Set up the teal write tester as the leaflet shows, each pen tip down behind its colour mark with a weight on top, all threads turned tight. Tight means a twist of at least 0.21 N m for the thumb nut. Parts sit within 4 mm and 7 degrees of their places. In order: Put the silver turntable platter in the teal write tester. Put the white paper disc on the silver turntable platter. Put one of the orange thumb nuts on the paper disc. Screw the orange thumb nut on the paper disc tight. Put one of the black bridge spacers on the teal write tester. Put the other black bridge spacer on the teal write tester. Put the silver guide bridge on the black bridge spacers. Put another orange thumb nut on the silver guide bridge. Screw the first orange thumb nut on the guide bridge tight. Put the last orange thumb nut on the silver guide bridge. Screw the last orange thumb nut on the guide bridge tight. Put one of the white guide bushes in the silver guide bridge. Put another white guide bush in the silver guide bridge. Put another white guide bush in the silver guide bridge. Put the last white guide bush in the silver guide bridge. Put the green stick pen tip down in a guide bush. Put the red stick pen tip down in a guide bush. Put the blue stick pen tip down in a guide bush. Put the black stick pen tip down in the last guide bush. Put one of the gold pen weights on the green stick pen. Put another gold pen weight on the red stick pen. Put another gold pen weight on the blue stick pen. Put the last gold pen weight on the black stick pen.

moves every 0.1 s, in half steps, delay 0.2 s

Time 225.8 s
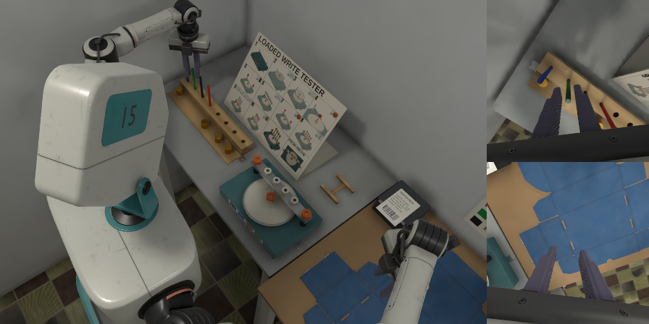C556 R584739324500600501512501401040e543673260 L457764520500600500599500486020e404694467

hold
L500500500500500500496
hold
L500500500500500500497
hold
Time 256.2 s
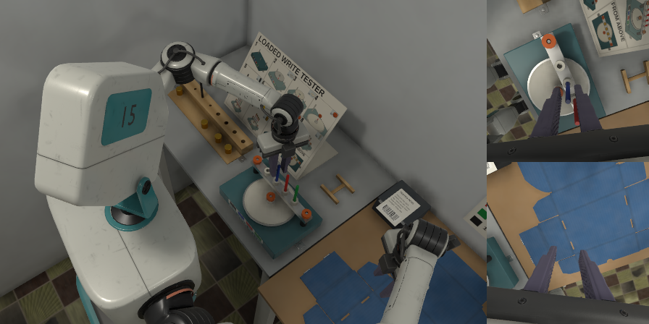C556 R584739324500600501512501401040e543673260 L527750410501600500593500537024e461680446

L494434507
L478432532
L464440559
L451456579
L445470588e431490540
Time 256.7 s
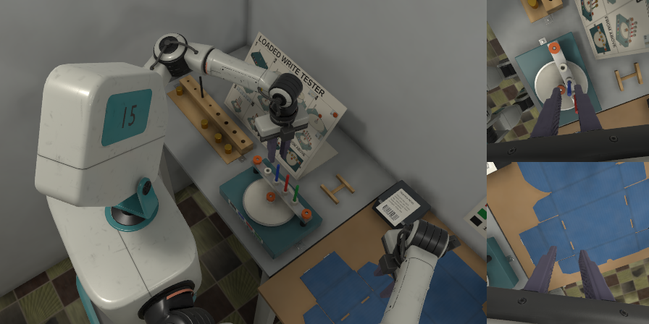C556 R584739324500600501512501401040e543673260 L523734417501600500593499537024e454674449

L442484591
L440492593
L441498595502500502500
L441500595
L441500595
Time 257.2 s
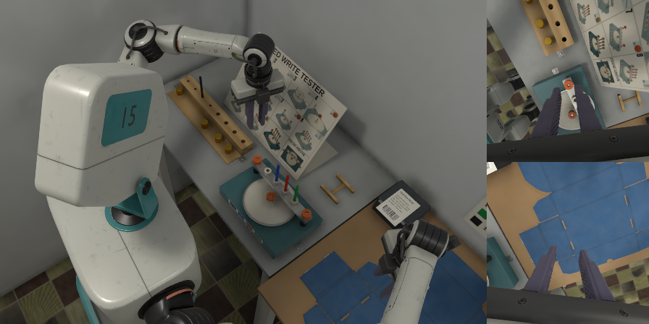C556 R584739324500600501512501401040e543673260 L507729442501600500593499537024e435675459

L440500593
L442502593e442508513
L442506593
L444514594
L444524592
